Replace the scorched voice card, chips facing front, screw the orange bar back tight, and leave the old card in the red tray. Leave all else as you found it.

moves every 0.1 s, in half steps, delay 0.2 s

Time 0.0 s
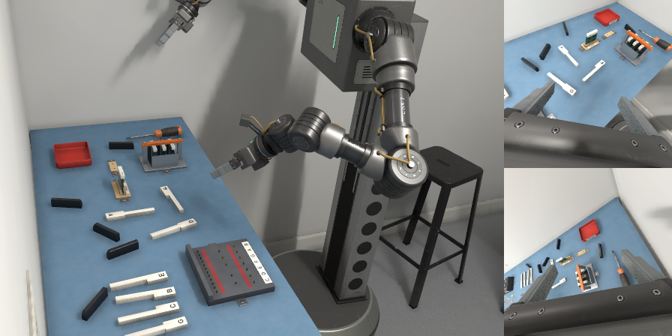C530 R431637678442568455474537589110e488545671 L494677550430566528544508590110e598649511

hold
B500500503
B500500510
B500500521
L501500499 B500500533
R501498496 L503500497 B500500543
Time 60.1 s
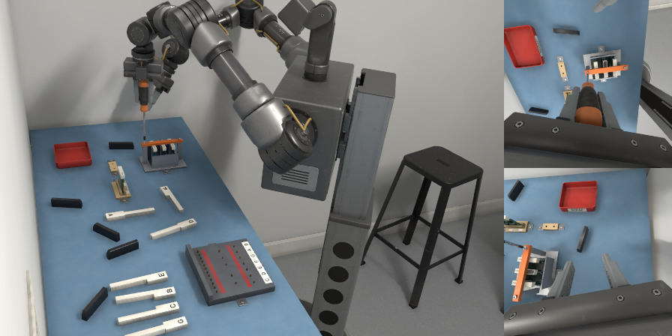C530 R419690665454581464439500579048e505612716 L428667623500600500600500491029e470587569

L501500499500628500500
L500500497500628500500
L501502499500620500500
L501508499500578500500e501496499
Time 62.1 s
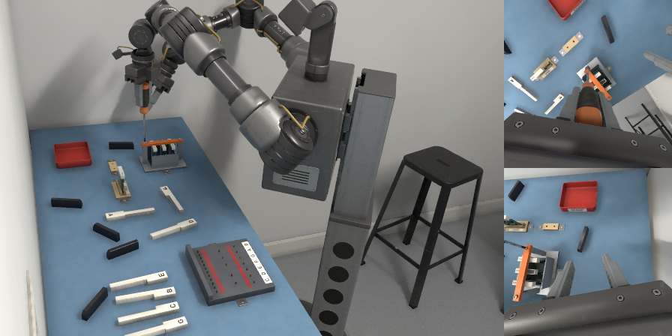C530 R419690665454581465439500579048e505612716 L428669623500600500540500591029e465595570

L499508499501370499500e494502494
L500508500500370500500e496504496
L500508500500370500500e496504499
L500508500500370500500e497502497
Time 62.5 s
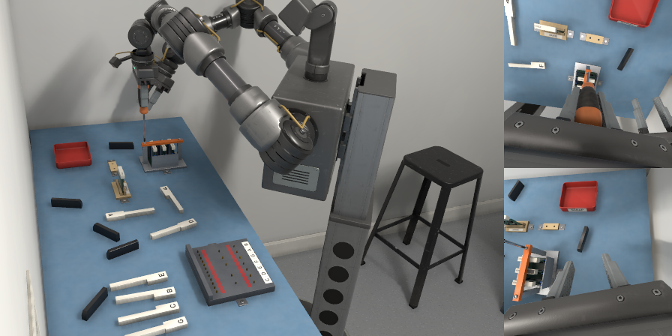C530 R419690665454581465439500579048e505612716 L428669623500600500456500590029e465595570

L500508500500370500500e497500494
L500508500500370500500e497500494
L500508500500378500500e496502496
L500508500500418500500e494504497
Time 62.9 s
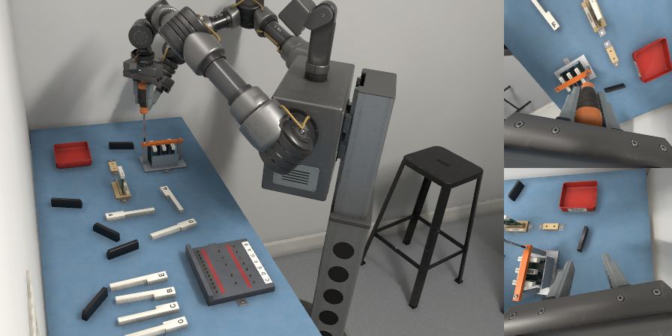C530 R419690665453581465439500579048e505612716 L428668623500600500403500525029e465595569

L500508500500462500500e496504499
hold
hold
hold
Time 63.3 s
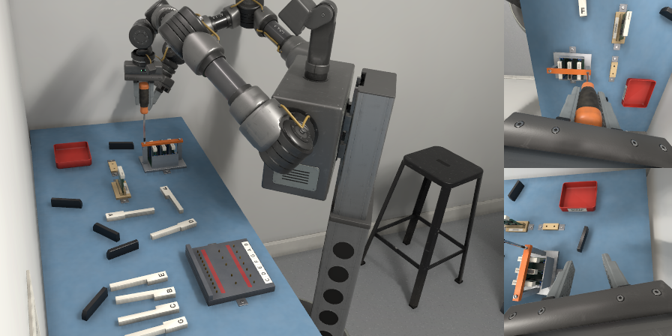C530 R419690665453581465439500579048e505612716 L428668623499600500402499479029e464595569

L499496501
L499486501500508500500
L499486501500548500500
L500490500500592500500
L500496500500620500500
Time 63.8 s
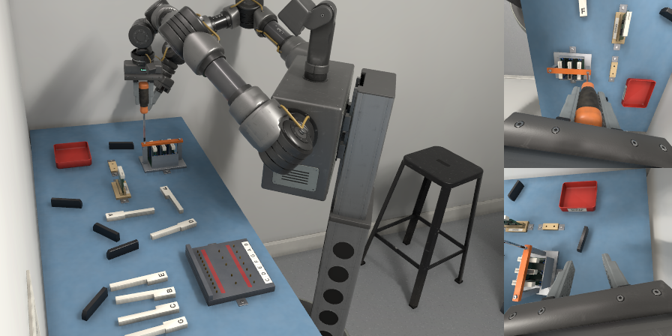C530 R419690665454581465439500579048e505612716 L428668623500600500402500480029e465594569

L500498500500626500500
L499500501500626500500
L500500500500626500500
L500498500500626500500e508488497
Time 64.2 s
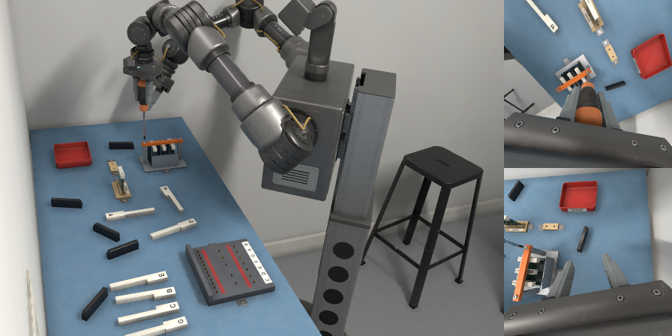C530 R419690665454581465439500579048e505612716 L428667623500600500413500550029e468590569

L500498500500626500500e503496497
L500498500500626500500e499502501
L500500500500626500500e499502501
L501500501500628500500
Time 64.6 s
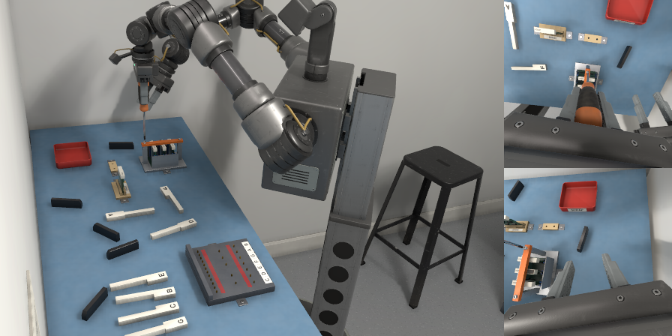C530 R419690665454581465439500579048e505612715 L428666623500600500482500598029e470588569

L501500501500628500500e501498499
L503498500500628500500e499502499
L503500500501628499500e496504499
L501500499500628500500e500498500
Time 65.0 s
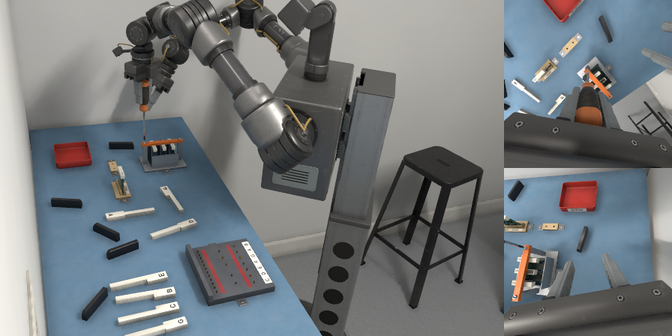C530 R419690665454581464439500579048e505612716 L428667623500600500563500578029e471587569

L501498499500628500500e500498500
L503498500500628500500e500498500
L503500500500628500500e500500500
L501500499500630500500e501498499
